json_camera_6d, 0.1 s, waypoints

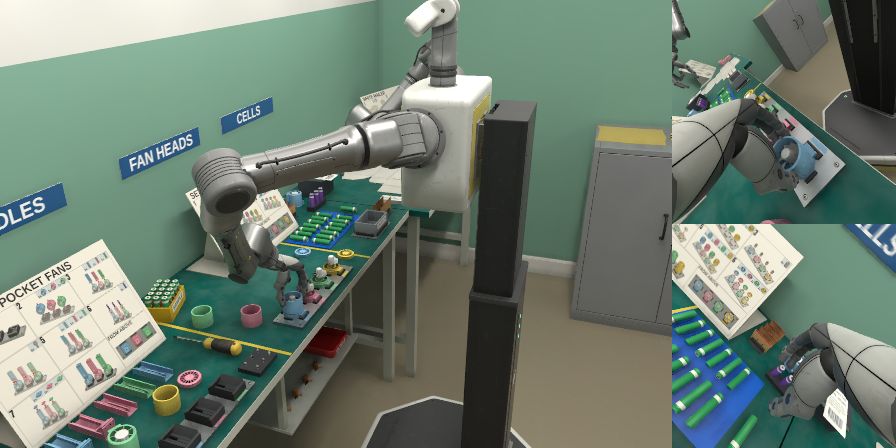R -15 -191 2185, 3 92 40, -99 -3 13, 56, tips 13 15 134, 25 87 136, 7 87 136, -11 43 71. L -118 195 1569, 3 91 40, -61 34 -72, 47, tips 13 -19 134, 26 -82 135, 7 -82 135, -11 -46 60. Base. Camera 863, -4 -92 -40
{"right": {"position": [-0.015, -0.191, 2.185], "rotation": [-0.131, 0.398, -0.908, -0.991, -0.025, 0.132], "gripper": 0.056, "thumb": [0.013, 0.015, 0.134], "index": [0.025, 0.087, 0.136], "middle": [0.007, 0.087, 0.136], "ring": [-0.011, 0.043, 0.071]}, "left": {"position": [-0.118, 0.195, 1.569], "rotation": [0.794, 0.221, -0.566, -0.607, 0.339, -0.719], "gripper": 0.047, "thumb": [0.013, -0.019, 0.134], "index": [0.026, -0.082, 0.135], "middle": [0.007, -0.082, 0.135], "ring": [-0.011, -0.046, 0.060]}, "base": [0.000, 0.000, 0.000]}

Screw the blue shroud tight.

{"right": {"position": [-0.015, -0.191, 2.185], "rotation": [-0.131, 0.397, -0.908, -0.991, -0.025, 0.132], "gripper": 0.057, "thumb": [0.013, 0.014, 0.134], "index": [0.025, 0.086, 0.136], "middle": [0.007, 0.087, 0.136], "ring": [-0.011, 0.044, 0.071]}, "left": {"position": [-0.119, 0.198, 1.571], "rotation": [0.597, 0.295, -0.746, -0.801, 0.262, -0.538], "gripper": 0.032, "thumb": [0.014, -0.033, 0.132], "index": [0.025, -0.076, 0.135], "middle": [0.007, -0.076, 0.134], "ring": [-0.011, -0.046, 0.061]}, "base": [0.000, -0.001, 0.001]}
